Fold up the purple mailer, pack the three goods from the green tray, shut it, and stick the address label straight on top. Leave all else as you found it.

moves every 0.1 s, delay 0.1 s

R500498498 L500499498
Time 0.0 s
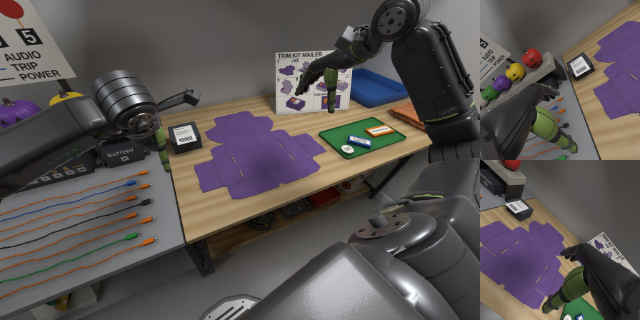C546 R552562367500600500449500586096t515488623i521606624m504606625r487607622l472604602e606564308 L449582334499600501551501414096t515512623i521394624m504394625r487393622l472396602e402553267 E469545

R500496498 L500496498
R499489499e500491500 L500489499e501490501
R499482499e499485501 L499482499e501483501
R499480499e499483501 L499480499e501481501
R499487498e499489500 L499487498e501487500
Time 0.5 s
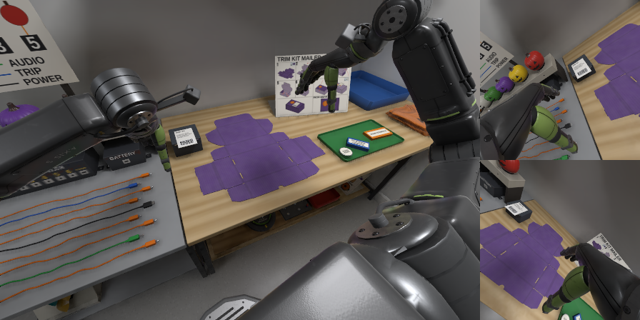C546 R552562367500600500449500586096t515488623i521606624m504606625r487607622l472604602e606564308 L449582334499600500551501414096t515512623i521394624m504394625r487393622l472396602e402553267 E469545

hold
hold
hold
hold
hold
B500499500
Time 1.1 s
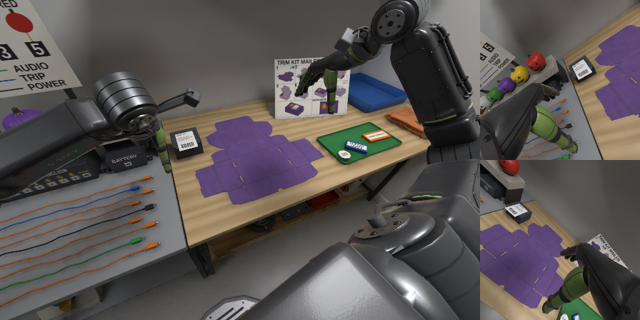C546 R552563366500600500449500586096t515488623i521606624m504606625r487607622l472604602e606565308 L449583334499600500551501414096t515512623i521394624m504394625r487393622l472396602e402553267 E469545

B498494499
R500498499 B495486496
B492478494
B489470492
B486462490
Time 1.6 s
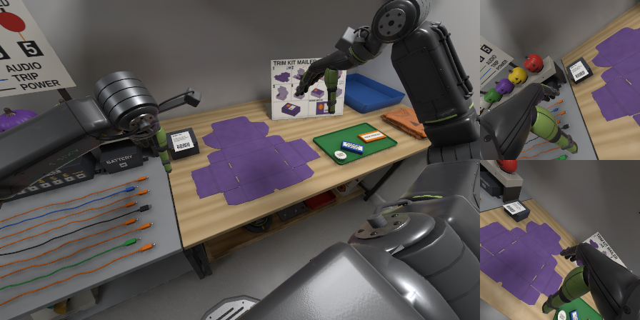C546 R552563367500600500449500586096t515488623i521606624m504606625r487607622l472604602e608565308 L450583334500600500551500414096t515512623i521394624m504394625r487393622l472396602e404553267 E469545

B483455488
B481450487
B480447486
B480445486
B479444486
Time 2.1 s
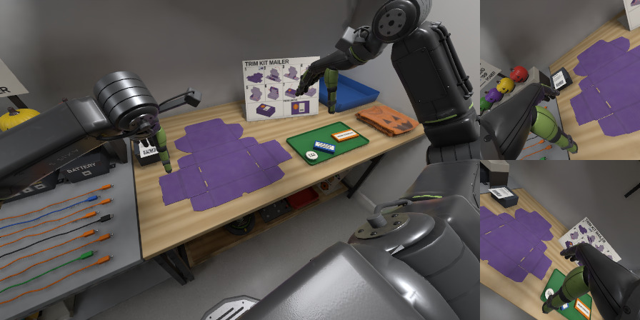C546 R552563367500600500449500586096t515488623i521606624m504606625r487607622l472604602e606565308 L449583334499600500551501414096t515512623i521394624m504394625r487393622l472396602e402553267 E469545

B479444486
B480445485
B481448486
B483453488
B485459489
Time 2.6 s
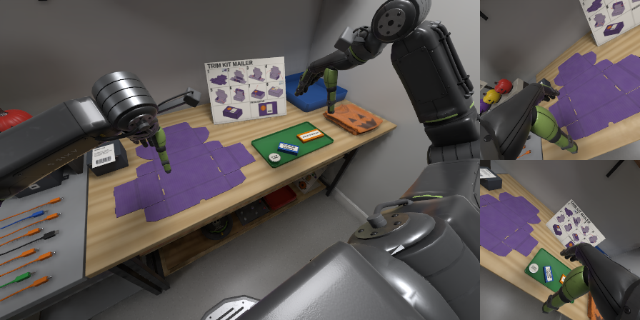C546 R551563366500600500449500586096t515488623i521606624m504606625r487607622l472604602e606564308 L449583334499600500551501414096t515512623i521394624m504394625r487393622l472396602e401553266 E469545

B487465491
B489472493
B493480495
B496489497
hold
